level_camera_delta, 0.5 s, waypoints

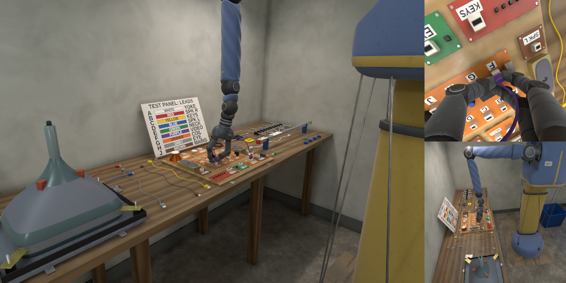R 21 467 1245, -24 97 -2, -93 -23 -27, 0, tips 0 -8 174, 15 20 178, -15 1 174. Base. Camera 1232, 0 29 96, 100 0 0

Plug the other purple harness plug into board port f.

R500505499501500499500t500520490i500475491m500490495 B500500500
